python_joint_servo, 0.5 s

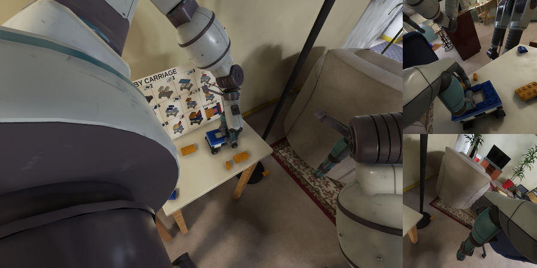R joints 56 9 -46 122 6 -115 49, 595 73 1000, 0 0 -100, 100 0 0, 119, tips 21 -14 152, 30 130 154, 6 130 155. L joints -43 121 14 102 -23 46 67, 466 391 825, -16 -2 -99, 15 99 -4, 2, tips 25 -42 134, 28 -72 136, 9 -56 78. Torso joints 499. Base. Head 58 53. Camera 140 62 1458, 31 51 -80, 85 -52 0
right.servo_j([0.981, 0.153, -0.804, 2.127, 0.099, -2.001, 0.853])
right.gripper.move(0.119)
right.move_thumb(0.021, -0.014, 0.152)
right.move_index(0.030, 0.130, 0.154)
right.move_middle(0.006, 0.130, 0.155)
left.servo_j([-0.755, 2.120, 0.249, 1.789, -0.396, 0.803, 1.171])
left.gripper.move(0.002)
left.move_thumb(0.025, -0.042, 0.134)
left.move_index(0.028, -0.072, 0.136)
left.move_middle(0.009, -0.056, 0.078)
torso.move(0.499)
base.move(0.000, 0.000, 0.000)
head.move(1.021, 0.930)

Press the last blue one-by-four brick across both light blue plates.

right.servo_j([0.988, 0.148, -0.805, 2.119, 0.099, -2.001, 0.852])
left.servo_j([-0.813, 2.118, 0.283, 1.755, -0.378, 0.810, 1.137])
left.gripper.move(0.000)
left.move_thumb(0.025, -0.050, 0.130)
left.move_index(0.029, -0.064, 0.132)
torso.move(0.497)
